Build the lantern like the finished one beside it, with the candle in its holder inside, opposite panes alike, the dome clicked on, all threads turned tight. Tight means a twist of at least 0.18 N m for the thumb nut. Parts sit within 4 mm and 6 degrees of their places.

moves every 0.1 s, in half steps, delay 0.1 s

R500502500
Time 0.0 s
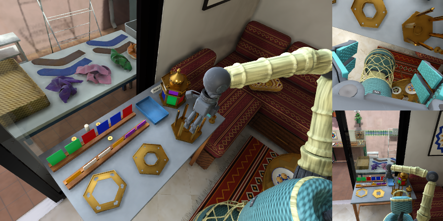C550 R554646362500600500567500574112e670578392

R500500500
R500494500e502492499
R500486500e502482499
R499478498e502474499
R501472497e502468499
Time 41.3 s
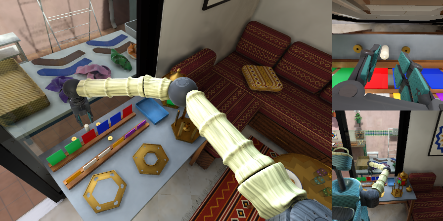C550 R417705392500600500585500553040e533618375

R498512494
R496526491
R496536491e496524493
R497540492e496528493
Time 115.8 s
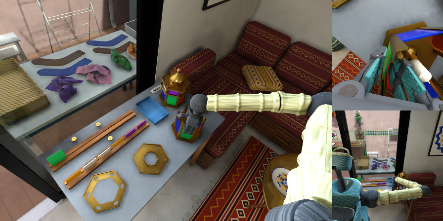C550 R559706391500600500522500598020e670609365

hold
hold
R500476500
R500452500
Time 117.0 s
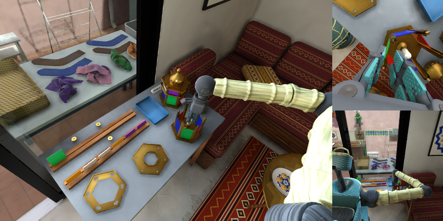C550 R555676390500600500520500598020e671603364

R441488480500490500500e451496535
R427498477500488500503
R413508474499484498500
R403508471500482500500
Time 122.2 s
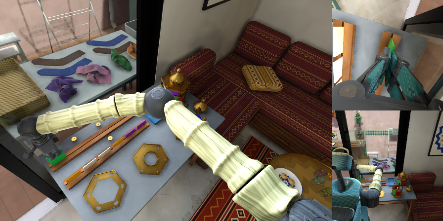C550 R396708342500600500426500567002e511621360

R500478500
R503456501
R511446505500502500500e514472514
R520448508500504500500e523476520
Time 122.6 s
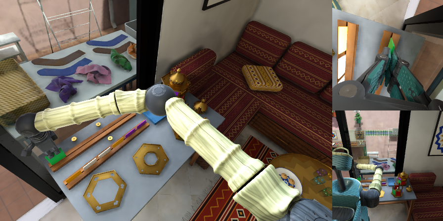C550 R397701342500600500426500568002e512616362

R532456515500506500500e529474526
R542464520500508500500e537476530
R555470528499510498500e554482538
R566476533499512498500e564482541
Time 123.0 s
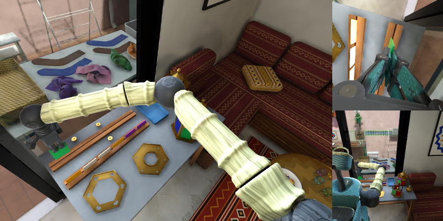C550 R404693346500600501430499571002e519612367

R578482537499512498500
R587476543500514500500e584476547
R594478543499516498500e595486545
R595476545499518498500e593486541
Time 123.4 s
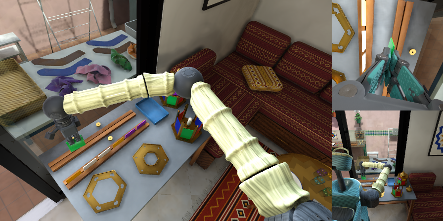C550 R424688355500600501439499579002e540607379

R592476547499518498500
R592480544499516498500e593484531
R592476544499516498500e596488527
R593478546499516498500e597486522
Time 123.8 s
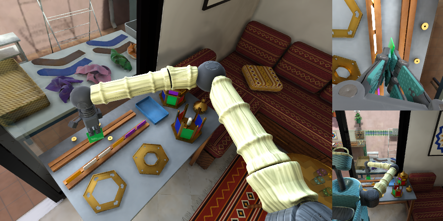C550 R442683364500600500448499585002e556603385

R593478546499516498500e597484519
R592476544499518498500e594486514
R591474545500518500500e593484510
R592480544502516499500e593492505
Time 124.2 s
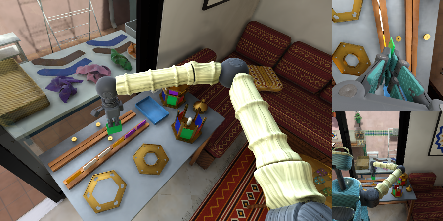C550 R466678376499600500461500592002e584600390

R591476545499516498500e595488501
R592476544499516498500e597488497
R592476544499516498500e595492494
R592476544499516498500e597494490
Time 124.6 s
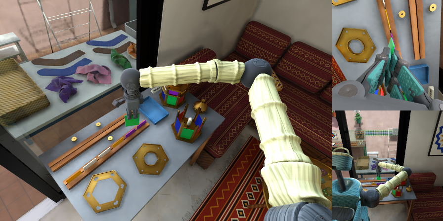C550 R486673386500600500473500596002e606598389

R591476545500518500500e592496486
R592476544502518499500e591494482
R592476544501516497500e588498480
R591478542499516498500e584502478
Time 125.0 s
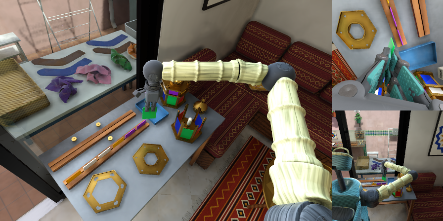C550 R507667396500600500486500599002e627597386

R591480545500516500500e581498474
R592484544502516499500e578502472
R592488544501516497500e576508470
R592490544500516500500e573508468
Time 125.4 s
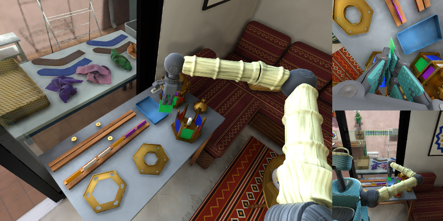C550 R528664406500600500498500600002e645598379

R593494546500518500500e573508465
R593498546500518500500e566508465
R588500542501516497500e560512467
R582502539501514497500
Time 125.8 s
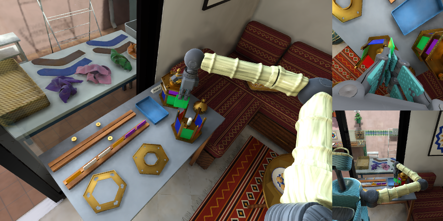C550 R549664417500600500512500599002e660600372

R571502534502512499500
R559500528500510500500
R547500519500508500500
R534502515502506499500
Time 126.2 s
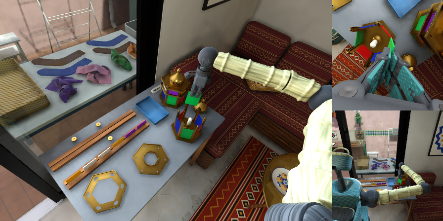C550 R561664423499600500519500598002e667601367

R522506512502504499500
R513508506
R506506501499502498500
hold
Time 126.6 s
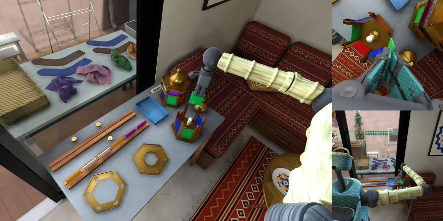C550 R566666425500600500522500598002e670602365

hold
hold
hold
R499500498
R496504498
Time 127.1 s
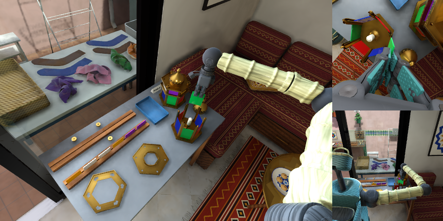C550 R566666425500600500522500598002e670602365

R496506498
R496506498
R499508498
R502508499
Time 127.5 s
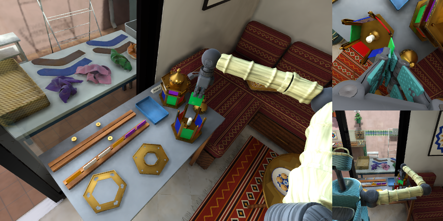C550 R566668425500600500522500598002e670602365

R500508500
R499508498
R499508498
R499508498
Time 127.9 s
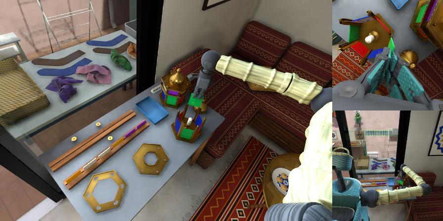C550 R566670425500600500522500598002e670603365

R499508498
R499508498
R499508498
hold
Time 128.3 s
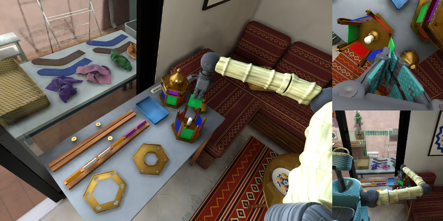C550 R566672425500600500522500598002e670603365

hold
hold
R499518498
R499540498
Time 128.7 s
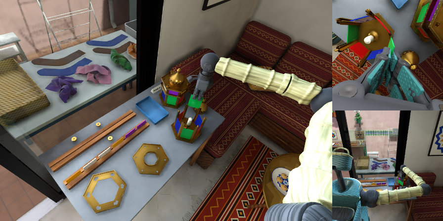C550 R566674425500600500522500598002e669603366

R499558498
R500570500
R500576500e493516507
R499576498e491516508
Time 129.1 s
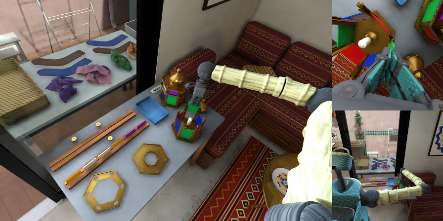C550 R566687425501600499522500598002e668604367

R499568498e489512505
R499556498e491514504
R501540497e493510504
R502526499
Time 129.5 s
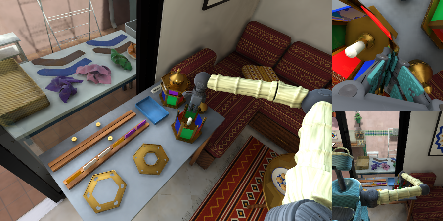C550 R566703425501600500522500598002e665608369

R500516500
R499514498
R499508498
R499502498
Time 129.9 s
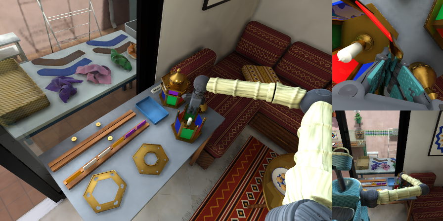C550 R566706425500600500522500598002e664609369

hold
hold
R499498498500500500514
hold
hold
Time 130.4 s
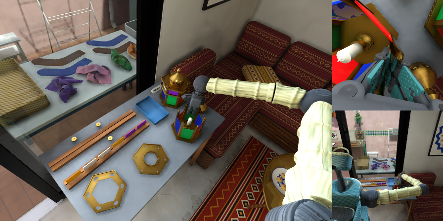C550 R566706425500600500522500598021e664609369

hold
hold
hold
R499478498
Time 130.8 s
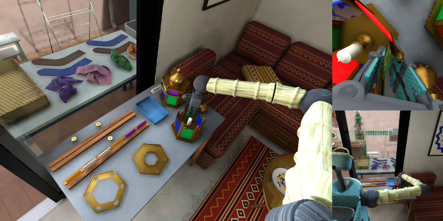C550 R566706425500600500522500598020e664609369

R499454498
R499432498
R499420498
R497418499
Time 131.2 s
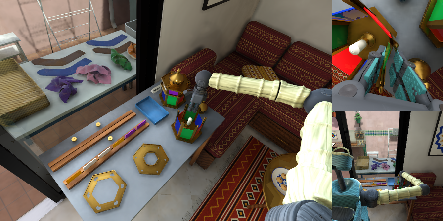C550 R566692425500600500522500598020e667606367

R496422498
R493434493500498500500
R488448486500494500500
R480462475499490498500
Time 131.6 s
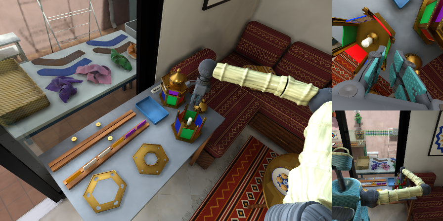C550 R565678424500600500520500598020e669603366

R474474465499488498503e496504505
R464488454500484500500e493506504
R458498444500480500500
R447500432500476500500
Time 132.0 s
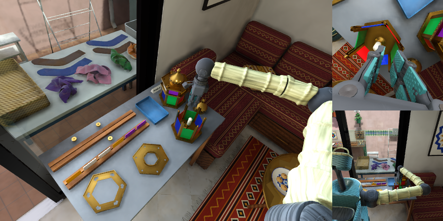C550 R557675414500600500508500600023e667603367

R439504423500472500503
R436506420500470500500
R435506418498470501500
R436506415498468501500e461498524
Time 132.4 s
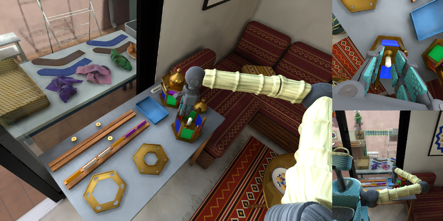C550 R544676397500600501485499599026e660602372

R436508415498468501504e453504527
R438518419498470501500
R438530421500470500500
R439538423500470500500
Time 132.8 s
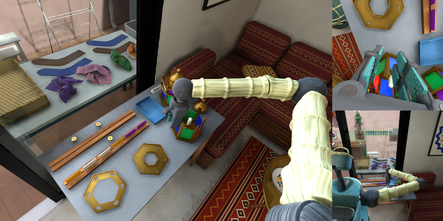C550 R530680378500600501462499593030e648602378

R439536423498470501503
R440536422498468501500e430512528
R439536420498468501500e420516527
R440536422500470500500e414514526
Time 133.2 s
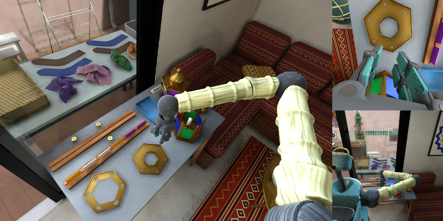C550 R516689361500600500441500581033e631604385

R439534423500470500504e410516524
R440538422498470501500e408518521
R440536422498470501500
R440536422500470500500
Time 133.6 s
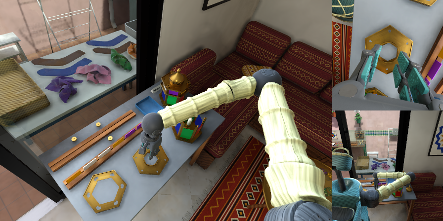C550 R503697344500600500424500565037e609607389

R439534423500470500503e396528507
R440536422498468501500e403534503
R441538424499468503500e400528498
R444534427501472502500e402528494
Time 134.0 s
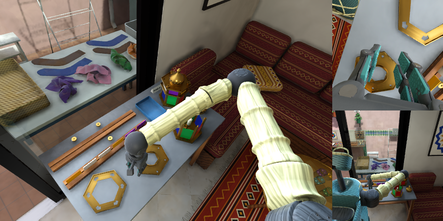C550 R490705327500600500410500545040e586613390

R446532430500474500503e406530489
R453528437498476501500e419522487
R461524449498480501500e433518487
R470518462500484500500e446512488
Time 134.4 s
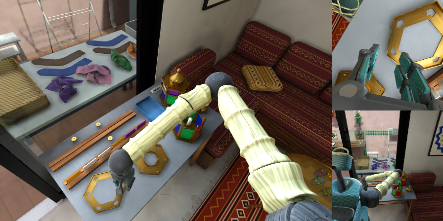C550 R479712313500600500404500527043e567618387

R477518470500488500500e460512491
R484520480499492503500e474516491
R492522488e491514497
R499514498500498500500e496510498
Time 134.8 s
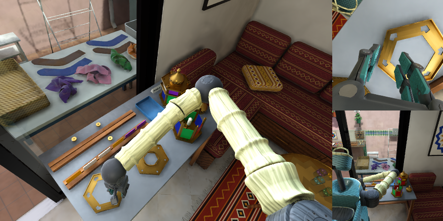C550 R475716308500600500402500521043e560621385

hold
hold
hold
R502514499
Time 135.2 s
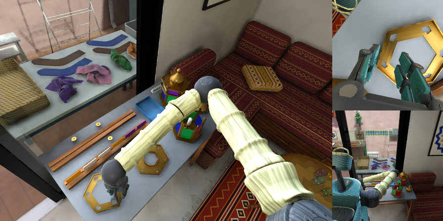C550 R475717308500600500402500520043e560622385

R502528499
R499536498
R499538498e497526495
R501534497e499526496
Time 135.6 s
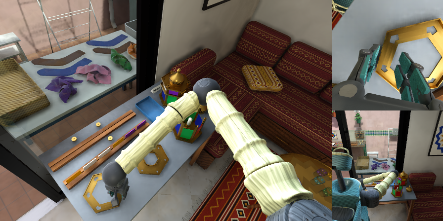C550 R475724308500600500402500520043e559626384

R502526499e501518497
R502514499
R501506497
R499500498
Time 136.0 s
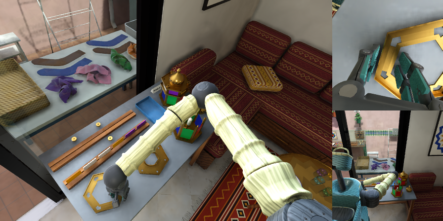C550 R476728308500600500402500521043e559628384

hold
R500500500500500500481
hold
hold
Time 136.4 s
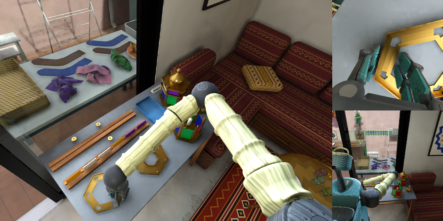C550 R476728308500600500402500521037e559628384

hold
hold
hold
R501480502
R505462504
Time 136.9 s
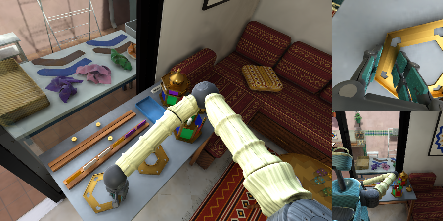C550 R476728308500600500402500521032e559628384

R512454511500502500500e524474510
R521454517500504500500e538476513
R531460528501506502500e552474516
R540466538501506502500e563474515
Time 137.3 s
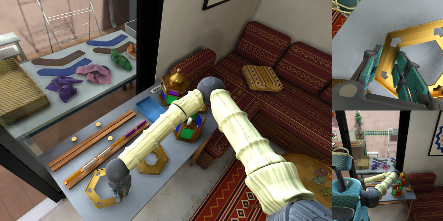C550 R480717312501600500403500523032e566621387

R553466546500508500500e582470517
R563462554500510500500e594468514
R569458560500510500500e610464513
R571454563500512500500e615464507
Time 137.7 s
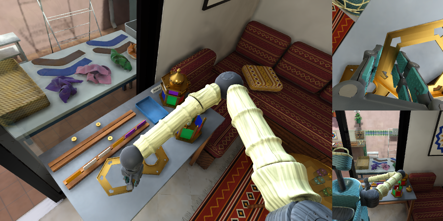C550 R494709324500600500405500530032e587614390

R572456565500512500500e618466500
R572456565501512502500e620472492
R572454565502512499500e619474487
R572454565502512499500e616474482
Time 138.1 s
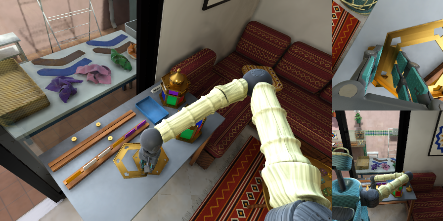C550 R510699338500600500408500539032e614607389

R571454563500512500500
R571456563500512500500
R572454565503512501500e614488462
R572456565503512501500
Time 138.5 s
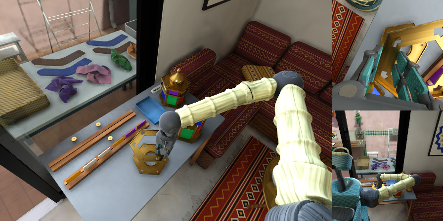C550 R526690353500600500412500547032e640603382

R572458565500510500500
R572462567500510500500
R576474570502512499500
R578484570502512499500
